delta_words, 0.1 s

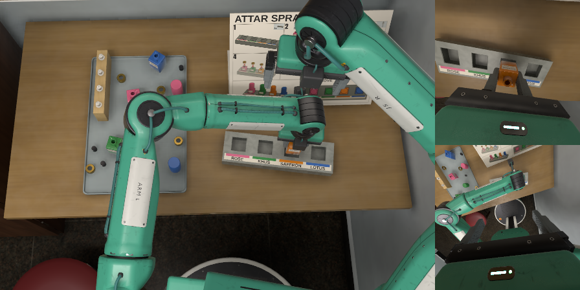R 149 783 375, -1 100 0, 99 1 -11, 110. L 209 1260 426, -1 100 0, 99 1 -12, 38. Base. Camera 1344, 0 95 32, 100 0 0

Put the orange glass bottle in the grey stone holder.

R right 0 L down 4 tipaway 0 close 12 B500500500
